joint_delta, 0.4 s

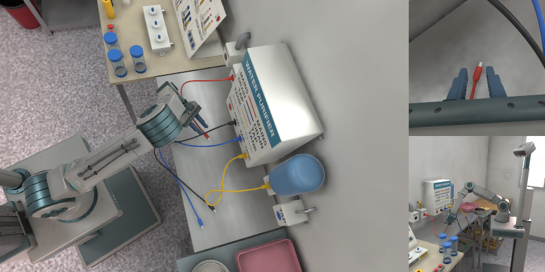R joints 8 63 40 101 81 -86 152, 612 14 52, 34 -75 -57, -92 -40 -1, 30. Torso joints 537. Base. Camera 336 -258 1033, 26 23 -94, 84 -53 10

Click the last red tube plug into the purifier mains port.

R505529477484474520507500
